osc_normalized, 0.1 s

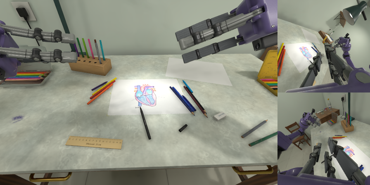R 535 -122 245, 9 90 -42, 79 -33 -52, 18. L 550 157 223, 29 -94 -17, -40 -29 87, 18. Camera 261 -3 348, 75 -2 -67, -3 -100 0

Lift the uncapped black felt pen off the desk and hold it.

[-0.014, 0.084, -0.042, -0.051, 0.068, 0.019, 0.71, -0.002, -0.034, -0.002, -0.004, 0.025, -0.024, 0.72]
